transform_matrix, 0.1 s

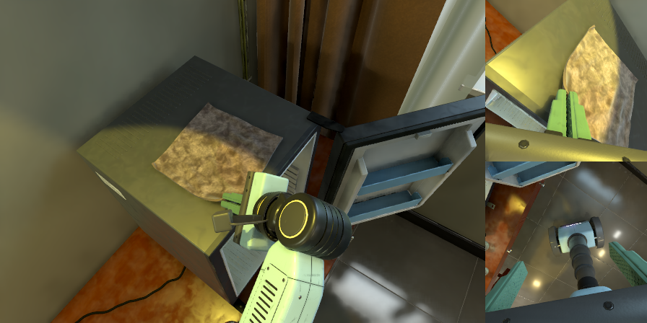R 356 29 1310, 0 0 -100, 0 -100 0, 110. L 449 515 1275, 59 47 -65, 80 -38 46, 3. Camera 188 505 1785, 55 -4 -83, -17 -98 -6
right matrix: 1.000 0.000 0.000 0.356 0.000 -1.000 0.000 0.029 0.000 0.000 -1.000 1.310; gripper: 0.110
left matrix: 0.031 0.803 0.595 0.449 0.797 -0.378 0.470 0.515 0.603 0.460 -0.652 1.275; gripper: 0.003

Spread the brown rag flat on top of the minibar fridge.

left matrix: 0.000 0.769 0.639 0.447 0.814 -0.371 0.446 0.516 0.580 0.521 -0.626 1.275; gripper: 0.022
